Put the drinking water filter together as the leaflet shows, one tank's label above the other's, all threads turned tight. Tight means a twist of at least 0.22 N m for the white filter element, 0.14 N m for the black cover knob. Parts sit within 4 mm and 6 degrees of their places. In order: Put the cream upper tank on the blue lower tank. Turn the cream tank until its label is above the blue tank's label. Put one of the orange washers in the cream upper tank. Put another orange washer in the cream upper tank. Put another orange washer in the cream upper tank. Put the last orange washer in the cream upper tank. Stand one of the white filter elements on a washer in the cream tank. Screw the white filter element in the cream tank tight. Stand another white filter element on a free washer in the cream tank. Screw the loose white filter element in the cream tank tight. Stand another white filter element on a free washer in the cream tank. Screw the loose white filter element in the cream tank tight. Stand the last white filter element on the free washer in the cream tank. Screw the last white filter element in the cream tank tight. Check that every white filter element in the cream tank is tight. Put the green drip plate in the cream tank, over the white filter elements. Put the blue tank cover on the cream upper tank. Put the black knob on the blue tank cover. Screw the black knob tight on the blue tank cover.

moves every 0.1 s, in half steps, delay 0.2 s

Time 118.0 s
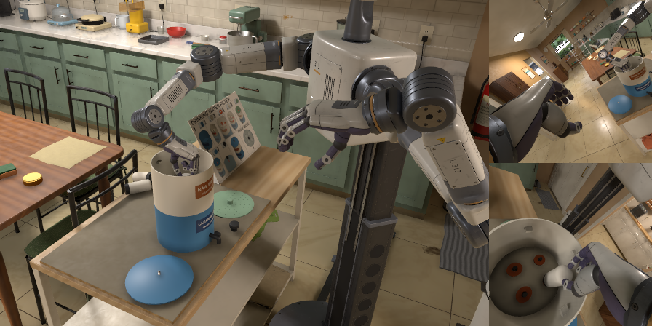C529 R460668536499600500600501496013t513527624i515566625m506543574r490540566l479539560e472599601 L529583415463591518582541460050t515486625i521421625m504421625r487420621l473418610e614612411

R500510504499622497500t502506499i501494499m500500499r500500499l500500499e522500609
R500510504499622497500t502507499i501493499m500500497r500500497l501500498e530496608
R501510503498616499500i501493498l501500497e530488594
R501510503498602499500m500500497r500500497e521468567
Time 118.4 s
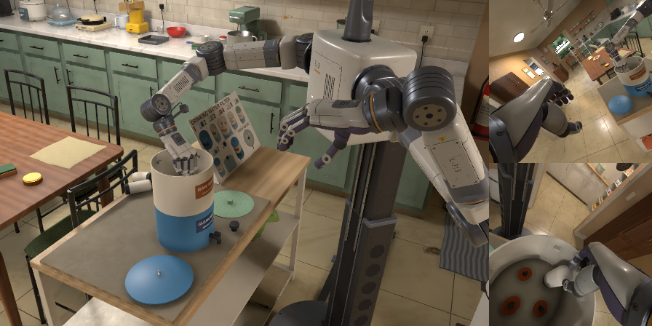C529 R459668536499600501571501430012t513527624i515566625m506543574r490540566l478539559e475599617 L529583416463591518582541460050t515486625i521421625m504421625r487420621l473418610e614612411

R501510503498590499500t504507499m500500497l500501498e508436536
R501510503499580497500m500500497r500501498l500501498e500422513
R503510504499566497500e499432502
R504510502499558497500t505506499e500462500
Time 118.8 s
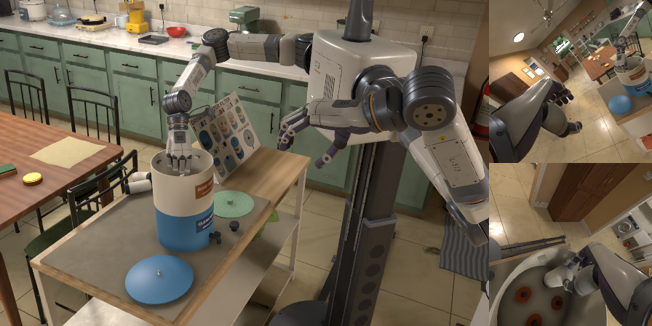C529 R459668536499600501505501400012t512528624i515566625m506544569r490540562l479540556e479587631 L529583416463591518582541460050t515486625i521421625m504421625r487420621l473418610e614612411

R504510502499554497500e502492501
R505510503499554497500e504516513
R505510503499562497500
R504510500501572498500
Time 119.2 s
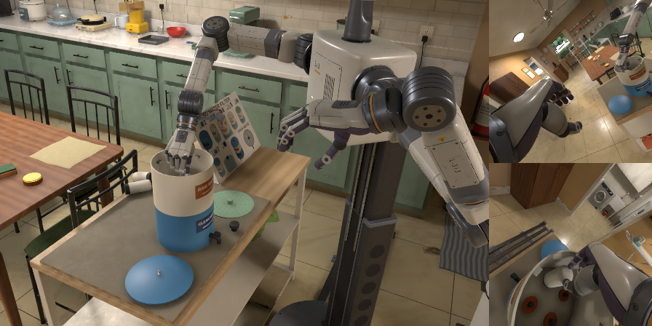C529 R459668536500600501467501405012t512528624i515566625m506543569r490541561l479540555e479583632 L529583416463591518582541460050t515486625i521421625m504421625r487420621l473418610e614612411

R502510501500580500500
R503510499500594500500e491554477
R501510498498608499500m500500501e482550448
R501508498498620499500e475548422
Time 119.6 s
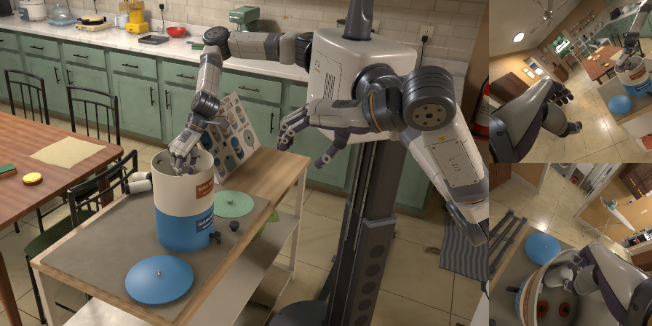C529 R459668537500600501429501429012t513528624i515566625m506543569r490541561l479540555e480591633 L529583416463591518582541460050t515486625i521421625m504421625r487420621l473418610e614612411

R501508498498622499500l500500501e477550405
R499508497500622500500e481548398
R499508497500622500500e488548397
R502508496500622500500e488520392
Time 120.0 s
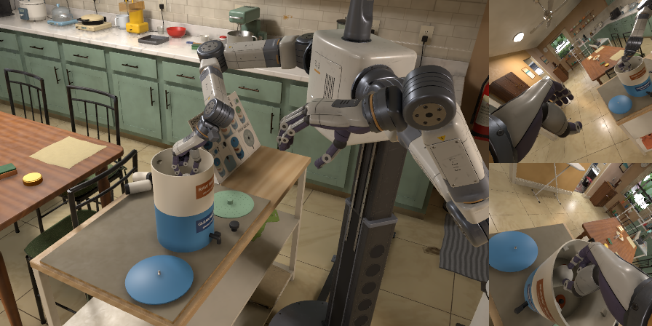C529 R460668537501600500400501502012t513528624i515566625m506543569r490541561l479540556e476600620 L529583416463591518582541460050t515486625i521421625m504421625r487420621l473418610e614612411

R500508496500620500500e487482399
R499508497503620499500e488456401
R499508497501618498500e493452418
R497506496500586500500e497464444
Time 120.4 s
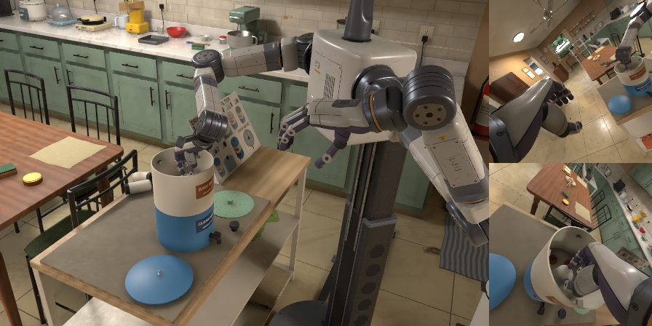C529 R460668537500600499434501575011t513528624i515566625m507543569r490541561l478540556e473603600 L529583416463591518582541460050t515486625i521421625m504421625r487420621l473418610e614612411

R496506498500542500500
hold
hold
hold
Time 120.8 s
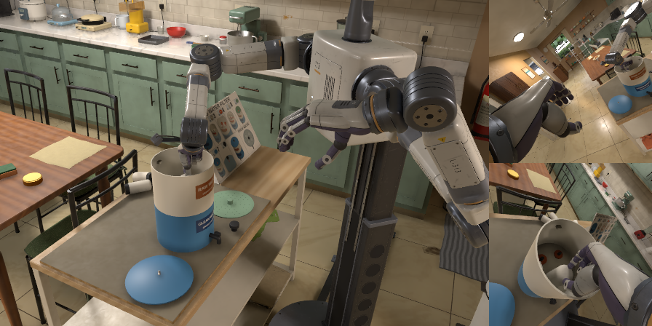C529 R460668536500600500477500597011t513528624i515566625m506543569r490541561l478540556e472595588 L529583416463591518582541460050t515486625i521421625m504421625r487420621l473418610e614612411

R496494498t503503499i501496499e499484497
R496482498499494502500t500501500i500499500e497458496
R496482498499454502500t499499500i500502500e496430500
R500492500500412500500t500497501i499503501m500500505r500499505l500499504e497434519
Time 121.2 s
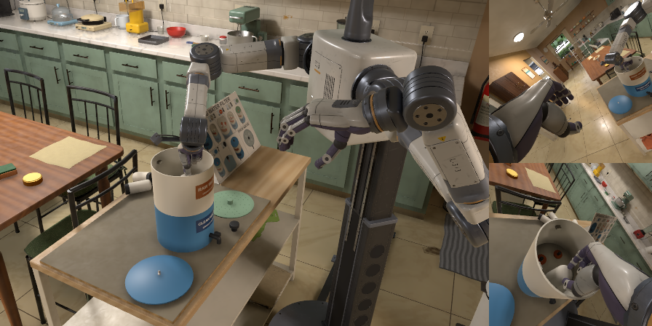C529 R460667536500600500477500597008t515530623i516563624m506543569r490541561l478540556e472594588 L529583416463591518582541460050t515486625i521421625m504421625r487420621l473418610e614612411

R504498502500388500500t501503500i500497500m500500504r500499504l500499503e497444544
R504498502500382500500t502499500i500501500m500500504r500499504
R499498502500382500500t501508498i501493498m500501500r499500500e502458569
R499502502500380500500t500498501i499501501m500500501r500500501
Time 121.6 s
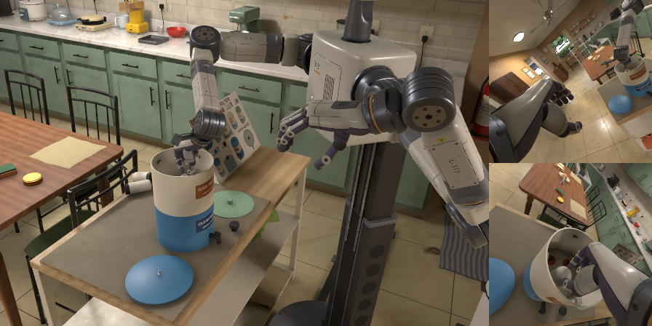C529 R460666536500600500425500566009t515530624i515564625m507543573r490540565l478539559e471582591 L529583415463591518582541460050t515486625i521421625m504421625r487420621l473418610e614612411

R500500500498382499500
R501500498498384499500e519502611
R500500500500382500500t500498500i500501500e525516617
R499500502500382500500
